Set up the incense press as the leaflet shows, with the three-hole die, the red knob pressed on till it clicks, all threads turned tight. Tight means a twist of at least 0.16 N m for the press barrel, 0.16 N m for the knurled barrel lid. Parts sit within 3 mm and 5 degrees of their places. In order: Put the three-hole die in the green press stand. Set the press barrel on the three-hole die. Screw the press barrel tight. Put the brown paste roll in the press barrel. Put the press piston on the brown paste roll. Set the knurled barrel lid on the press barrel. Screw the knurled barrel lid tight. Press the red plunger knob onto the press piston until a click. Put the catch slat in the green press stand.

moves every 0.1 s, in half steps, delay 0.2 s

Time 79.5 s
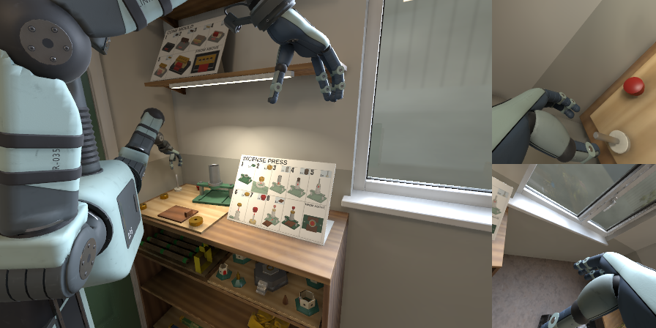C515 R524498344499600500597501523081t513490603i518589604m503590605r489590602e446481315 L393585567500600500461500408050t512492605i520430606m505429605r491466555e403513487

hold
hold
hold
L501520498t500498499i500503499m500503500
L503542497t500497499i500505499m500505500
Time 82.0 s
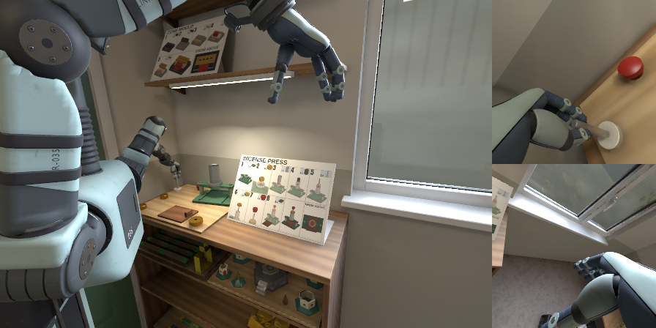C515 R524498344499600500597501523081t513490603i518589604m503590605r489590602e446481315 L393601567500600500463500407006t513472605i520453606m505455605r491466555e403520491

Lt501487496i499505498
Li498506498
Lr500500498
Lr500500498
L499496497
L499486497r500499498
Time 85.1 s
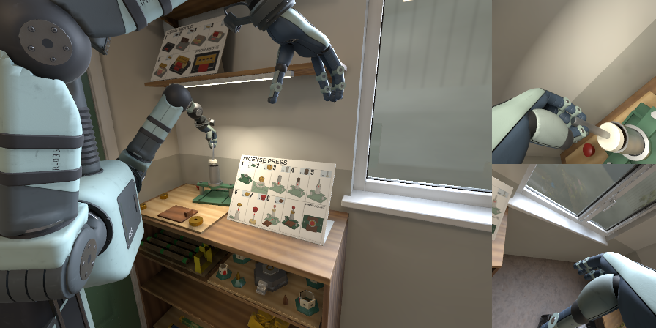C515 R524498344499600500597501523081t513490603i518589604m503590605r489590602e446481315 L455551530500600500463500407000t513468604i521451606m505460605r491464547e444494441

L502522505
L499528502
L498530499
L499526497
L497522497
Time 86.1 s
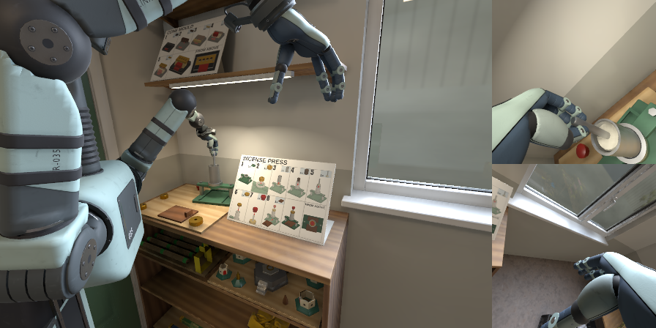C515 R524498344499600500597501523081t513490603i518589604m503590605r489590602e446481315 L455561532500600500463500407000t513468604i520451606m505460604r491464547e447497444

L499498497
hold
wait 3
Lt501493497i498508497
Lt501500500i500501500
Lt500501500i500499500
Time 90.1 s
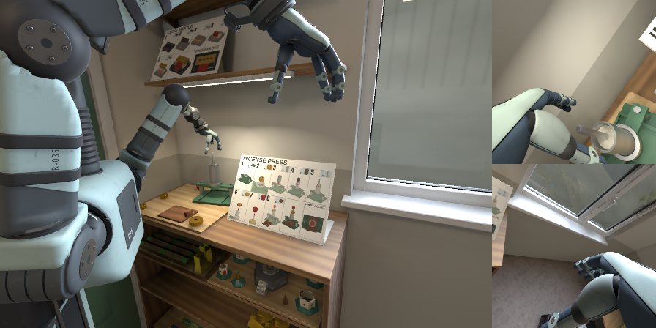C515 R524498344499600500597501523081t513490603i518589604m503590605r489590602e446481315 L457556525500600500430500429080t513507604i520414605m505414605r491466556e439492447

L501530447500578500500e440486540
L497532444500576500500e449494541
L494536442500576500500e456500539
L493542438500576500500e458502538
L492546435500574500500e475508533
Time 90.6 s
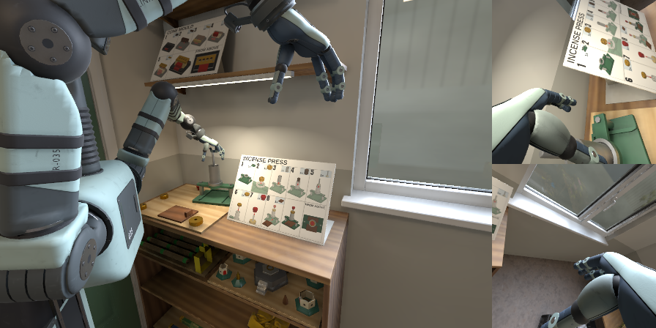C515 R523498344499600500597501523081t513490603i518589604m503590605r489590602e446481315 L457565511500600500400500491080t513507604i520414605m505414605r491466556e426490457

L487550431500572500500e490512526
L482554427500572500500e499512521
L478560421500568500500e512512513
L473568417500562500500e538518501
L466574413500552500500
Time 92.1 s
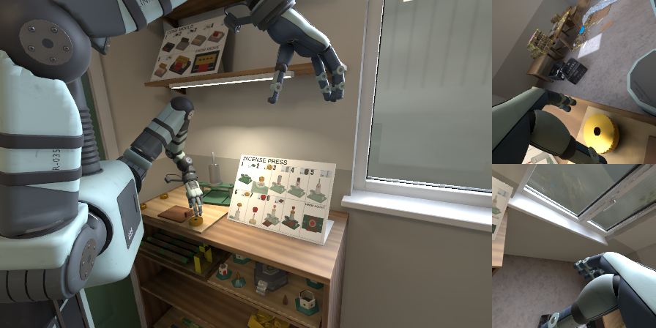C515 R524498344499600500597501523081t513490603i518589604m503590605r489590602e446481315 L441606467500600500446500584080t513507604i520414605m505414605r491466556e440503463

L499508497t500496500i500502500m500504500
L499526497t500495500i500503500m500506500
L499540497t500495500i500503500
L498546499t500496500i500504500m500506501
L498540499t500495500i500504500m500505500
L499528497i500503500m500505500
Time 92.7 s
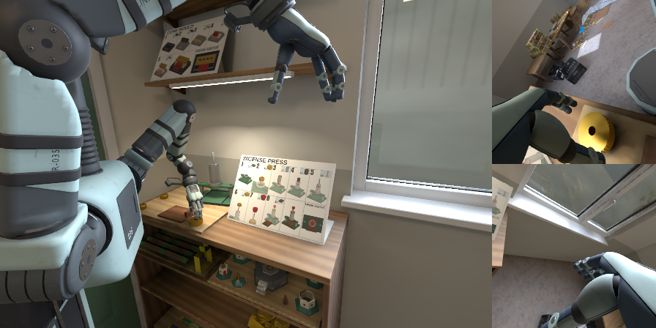C515 R524498344499600500597501523081t513490603i518589604m503590605r489590602e446481315 L441612467500600500446500584070t513501605i520418606m505420605r491466556e442508467

L499514497t500495500i500503500m500505500
Lt500495500i500503500m500505500
Lt500495500i500503500m500505500
Lt500496500i500503500m500505500
Lt500501500i500503500m501500500
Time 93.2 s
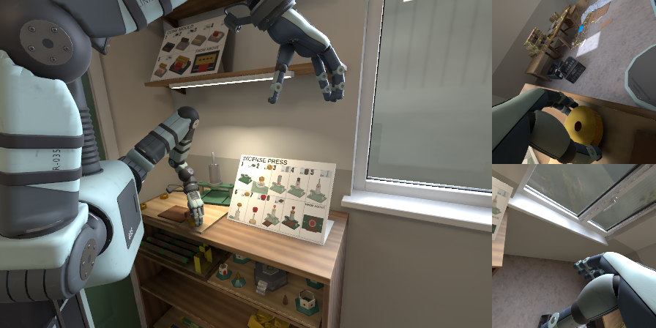C515 R524498344499600500597501523081t513490603i518589604m503590605r489590602e446481315 L441617467500600500446500584057t513495605i520423606m505427605r491466556e443511470

Li500503500m500499500
Li500503500
Li500503500
Li500503500
Lt500495500i500501500m500503500
Lt500484499i499506500m500508499r500500498
Lt501473496i499512499m500513497
Lt501471495i499514499m500514497r500500497
L499500497t502471494i499516498m500516496
Lt501471494r500500498
L499492497r500500498
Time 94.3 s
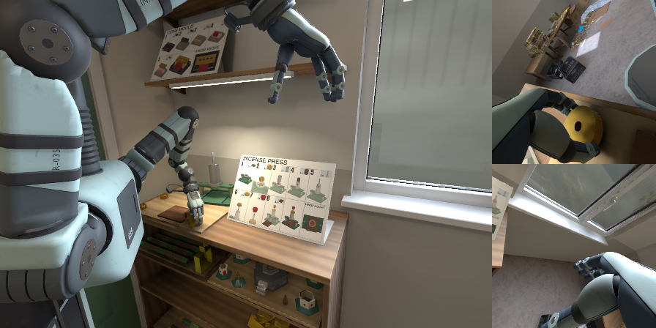C515 R524498344499600500597501523081t513490603i518589604m503590605r489590602e446481315 L441617467500600500446500584050t513492605i520430606m505429605r491466552e443511470

L499482497r500500498
L494460500
L486436503r500499498
L471416515
L448408530e459450478
L432414545500496500500r500499498e447458493
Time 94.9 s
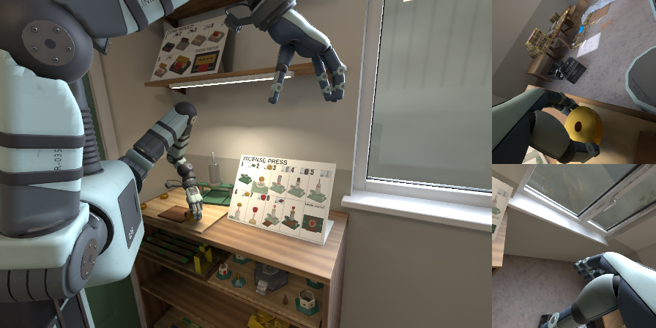C515 R524498344499600499597501523081t513490603i518589604m503590605r489590602e446481315 L439608468500600500446500584049t513492605i520430606m505429605r491466550e438502464

L424428555500488500500
L430440555500470500500
L443454549500448500500
L454462543499432502500
L460466539499428502500
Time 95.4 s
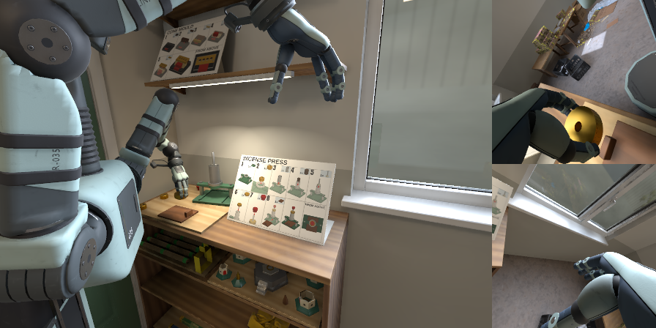C515 R524498344499600500597501523081t513490603i518589604m503590605r489590602e446480315 L422589481501600500433501575049t513492605i520430606m505429605r491464547e420493465

L464466540500428500500
L467468543500428500500
L473466545500428500500
L476464547502426501500
L482464549502426501500t503470494r500499499e510490478
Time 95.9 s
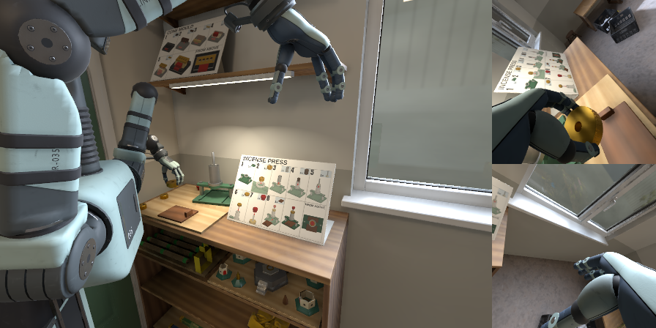C515 R524498344499600500597501523081t513490603i518589604m503590605r489590602e446480315 L413581493500600499402500518049t513492605i520430606m505429605r491464547e406488461

L488462549500428500500e533496485
L499462549500428500500
L508460548500426500500
L516460544500426500500
L521460542500428500500e563496451
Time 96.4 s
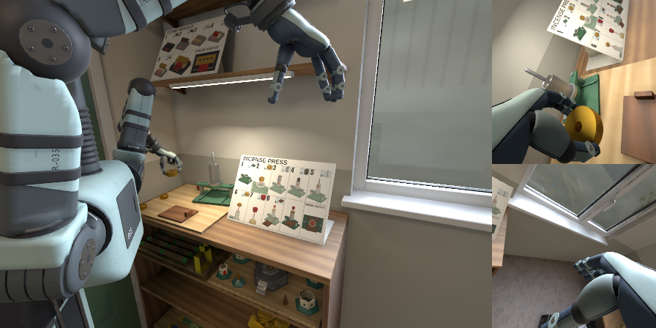C515 R524498344499600500597501523081t513490603i518589604m503590605r489590602e447481315 L410572507500600500412500452049t513492605i520430606m505429605r491463546e413485454

L530462539500428500500
L537464537500426500500
L541466532500426500500
L545466529502426501500
L558460528502438501500
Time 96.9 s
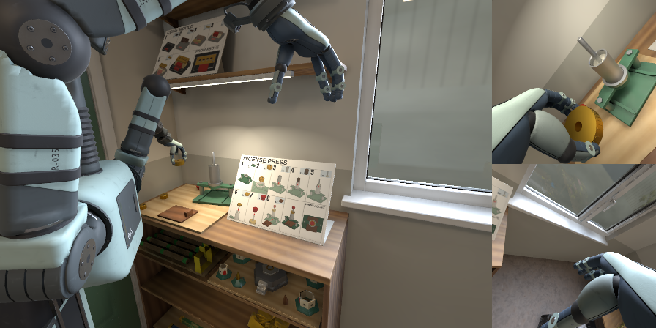C515 R524498344499600500597501523081t513490603i518589604m503590605r489590602e446481315 L417563518500600499461499408049t513492605i520430606m505429605r491463546e434488441

L580454532500456500500
L594450533500476500500
L602452529
L597458521e516514504
L582468514
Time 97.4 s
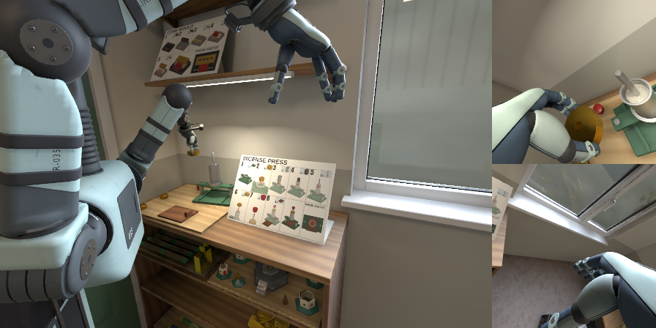C515 R524498344499600500597501523081t513490603i518589604m503590605r489590602e446480315 L438552527499600500502500400049t513492605i520430606m505429605r491463546e447495434

L557480506
L532494501
L513500499
L503500499
hold
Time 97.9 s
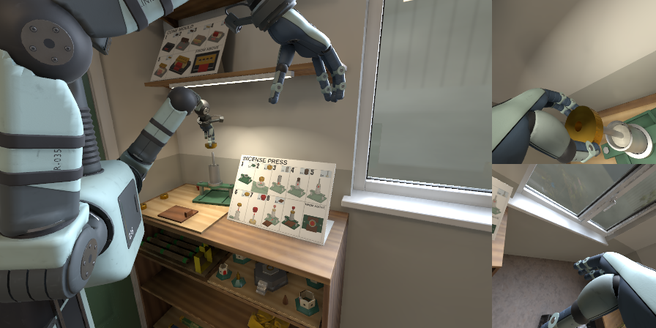C515 R524498344499600500597501523081t513490603i518589604m503590605r489590602e446481315 L455548530500600500502500400049t514492605i520430606m505429605r491463546e449497436

hold
hold
L500500496
L500508496
L501514498
L499518497500498500500
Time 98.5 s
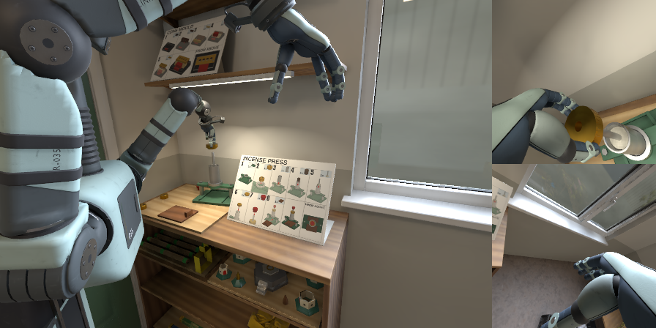C515 R524498344499600500597501523081t513490603i518589604m503590605r489590602e446481315 L455549530500600500501500400049t514492605i520430606m505429605r491463546e450497436

L499522497t501470493i498515498m500515497
L499524497
L497530497
L497540497
L499546497
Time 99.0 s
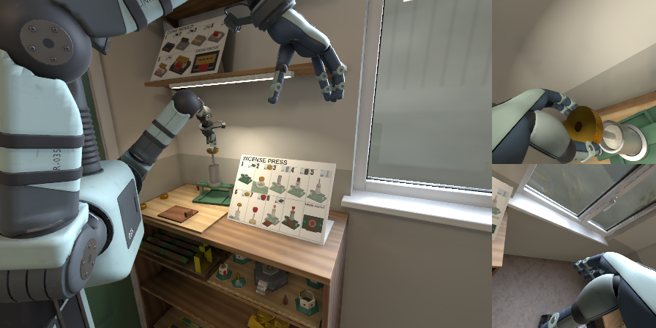C515 R524498344499600500597501523081t513490603i518589604m503590605r489590602e446481315 L456556531500600500502500400049t513492605i520430606m505429605r491463546e452500436

L499544497
L497538497
L499528497e515520506
L497518497
L499508497
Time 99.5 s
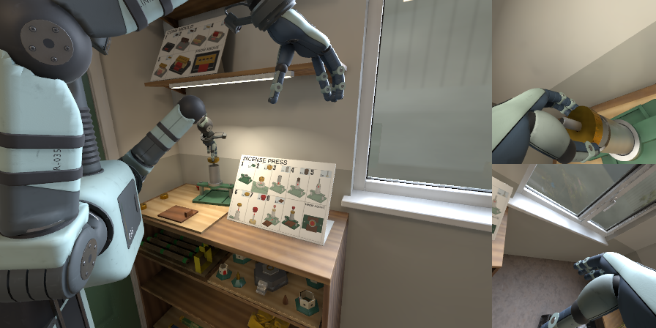C515 R524498344499600500597501523081t513490603i518589604m503590605r489590602e446481315 L455568531500600500502500400049t513492605i520430606m505429605r491463546e456505438

hold
hold
L500496496
hold
hold
L499500497
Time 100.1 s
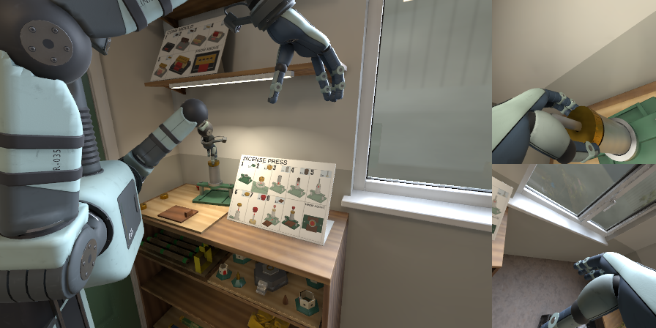C515 R524498344499600500597501523081t513490603i518589604m503590605r489590602e446481315 L455571531500600500502500400049t513492605i520430606m505429605r491463546e457506438

L499504497
hold
L499496497
hold
L499496497
hold
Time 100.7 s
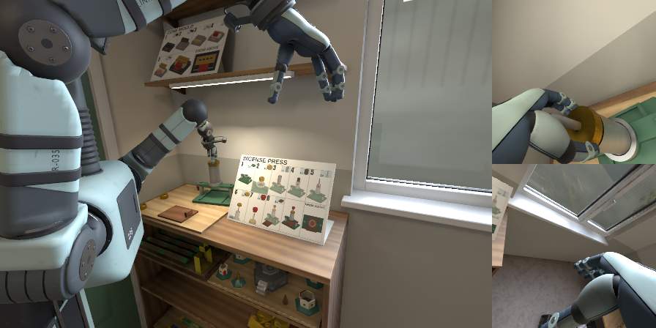C515 R524498344499600500597501523081t513490603i518589604m503590605r489590602e446481315 L455571531500600500502500400049t513492604i520430606m505429605r491463546e457506438

hold
hold
L497496497501524498500t501474495i499514498m500514497
L494494498499550497500t501476496i499513499m500513498
L494494500498574499500t501477496i499512499
L494494500500590500500t501478497m501512498
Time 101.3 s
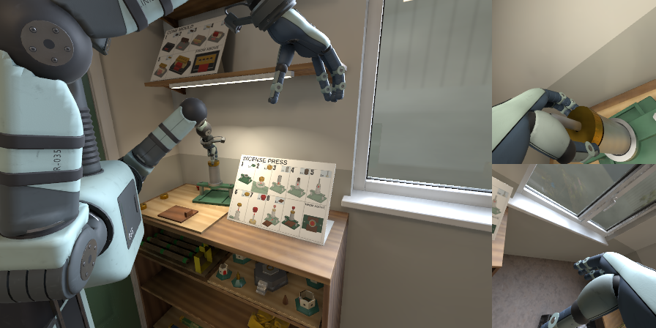C515 R524498344499600500597501523081t513490603i518589604m503590605r489590602e446481315 L455571531500600500485500401050t513492604i520430605m505429605r491463546e454503440

L494494500501596498500t501479497i498511499e435480583
L494494500501596498500t500479497m500511498
L496494499500598500500
L498494499500600500500t499479497i499510499m500510498e395500593
L500490500500600500500e380510592
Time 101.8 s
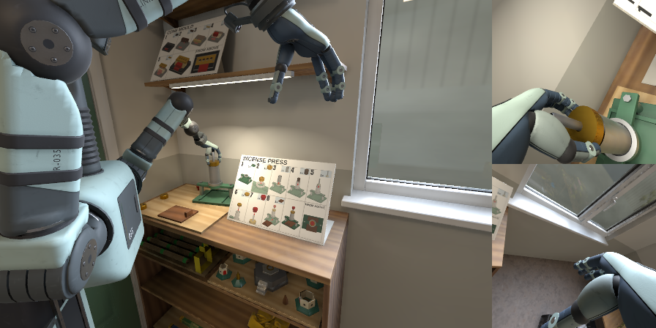C515 R524498344499600500597501523081t513490603i518589604m503590605r489590602e446481315 L455571531500600499416500446050t514493605i520430606m505430605r491463546e437499461

L502488501501598498500e382532593
L501488503501590498500e395556587
L502488501500584500500e411582584
L498492499502574501500t497479497m500509499e433592571
L493496495503564499500e455586554
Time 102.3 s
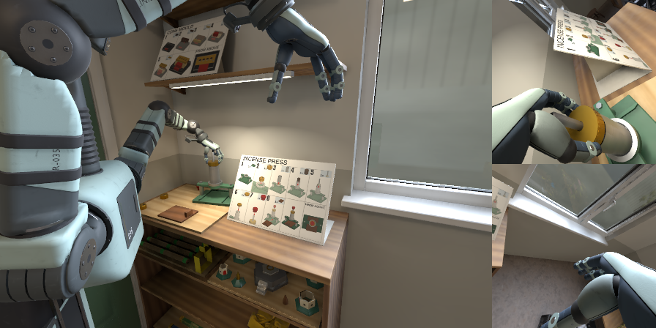C515 R523498344499600500597501523081t513490603i518589604m503590605r489590602e446481315 L456571531499600498404500528050t515493605i520430605m506430605r491463546e409509484

L492498493503546499500
Lt497480497m500510498
hold
L497498497500500500500
hold
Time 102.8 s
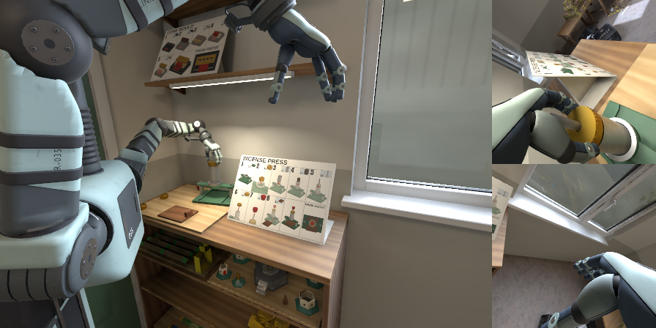C515 R524498344499600500597501523081t513490603i518589604m503590605r489590602e446481315 L455571530500600500419500558050t512492604i520429605m505429606r491463546e403522492

hold
L499500497t500490499i499505499m500506499
L500500496499498502500t500501500i500501500m500501500
L497500497500496500500i500499500m500499500
L493500497502492501500
L491498497500474500500t501500500i500499500m500499500
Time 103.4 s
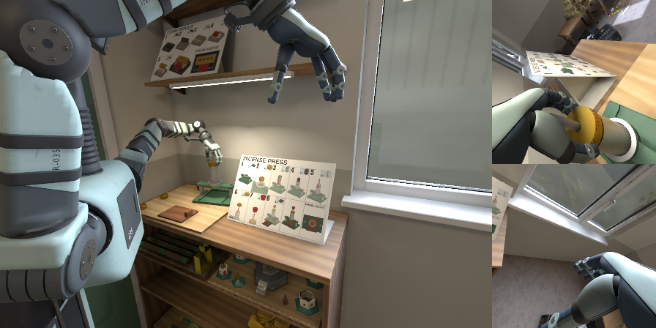C515 R524498344499600500597501523081t513490603i518589604m503590605r489590602e446481315 L455571530500600499418500558053t512494604i520429605m505428606r491463546e403521492

L489498496497450501500t500501500i500499500e521422455
L494498493497422501500t500505500i500496500m500496500e548394424
L498496493502402501500t500508500i499492500m500494500r500501504
L502496494502394501500t501506500m500494500r500503505
L506496496502392501500i499497500m500497500r500502506
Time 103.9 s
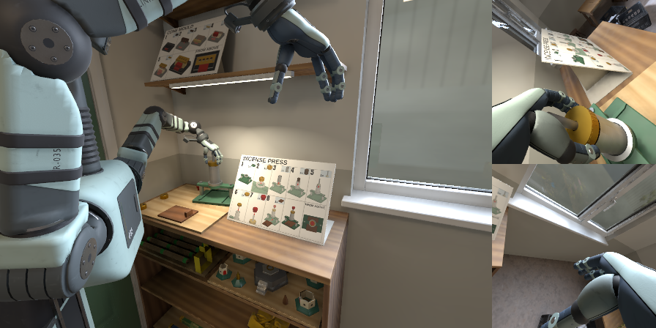C515 R523498344499600500597501523081t513490603i518589604m503590605r489590602e446481315 L454571530500600498402500517060t512496604i521424605m506422606r491463547e412501477

L505498498502394501500i500501500m500501500r500501505
L505496498500396500500i500502500m500503500
L504496500500396500500r500500502
L504498501500394500500
L504498501500394500500e585522427
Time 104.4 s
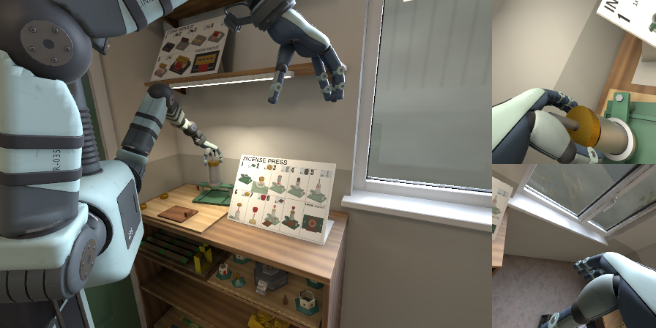C515 R524498344499600500597501523081t513490603i518589604m503590605r489590602e446481316 L455571529500600499431500428067t513501604i520421605m506420606r491466554e430490452

L504498501499394502500
L504498501499394502500e560532465
L500500500500394500500
L497500501500394500500
L496500500499396502500
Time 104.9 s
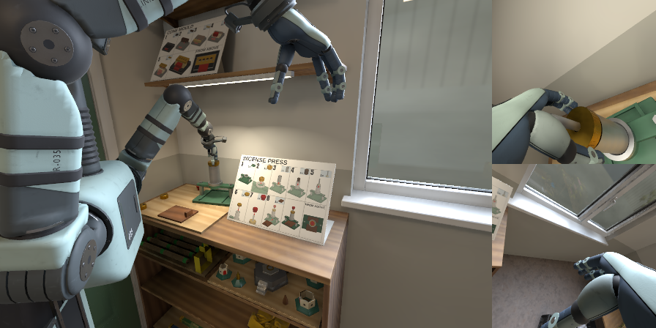C515 R524498344499600500597501523081t513490603i518589604m503590605r489590602e446481315 L456571530500600500520499402067t513501604i520421605m506421606r491466555e447496440

L494500500499412502500
L493500497502432501500
L493498497502462501500
L495496496500488500500
hold
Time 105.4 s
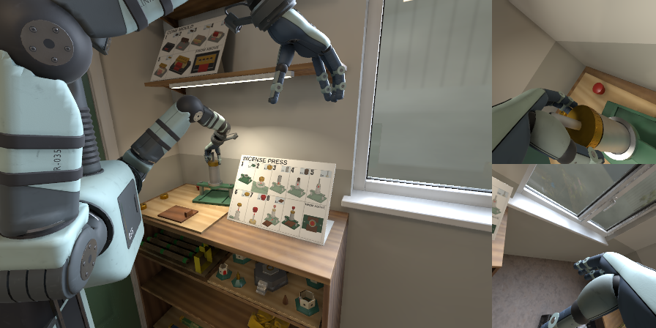C515 R524498344499600500597501523081t513490603i518589604m503590605r489590602e446481315 L455571530500600501583500445067t513501604i520421605m506421606r491466555e452504447

L499498497
Lt500498500i500502500m500501500
L498500499500502500500t500495500i500505500m500504500
Lt500495500i500505500m500504500
L497498497500504500500t500495500i500505500m500504500
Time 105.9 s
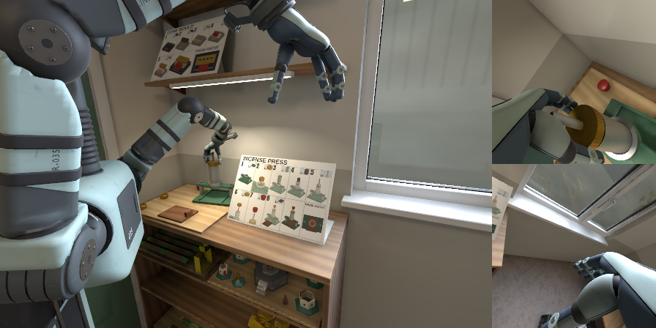C515 R524498344499600500597501523081t513490603i518589604m503590605r489590602e446481315 L455571530500600500584500446065t513500604i520422605m506422606r491466555e452504447

L497498497500504500500t500495500i500505500m500505500
L499498497500504500500t500495500i500505500m500505500
Lt499500500i501500500m500505500
L499498497500504500500t500499500i500501500m500501499
L497498497500508500500t500492500i500504500m500503499
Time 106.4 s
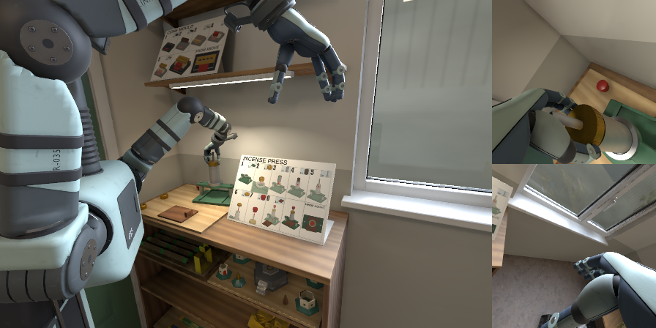C515 R524498344499600500597501523081t513490603i518589604m503590605r489590602e446481315 L455571530500600500583500444053t513494604i520428605m506428606r491466555e452503446

L495496496501526498500t501484499i499508500m500506499r500500498
L495496496501550498500t501480498i499510500m500509499
L495496496500578500500r500500498
L495498496500596500500t500480497i499511499m500510498r500500498
L496496499501602498500i499512499r500500498e468468488
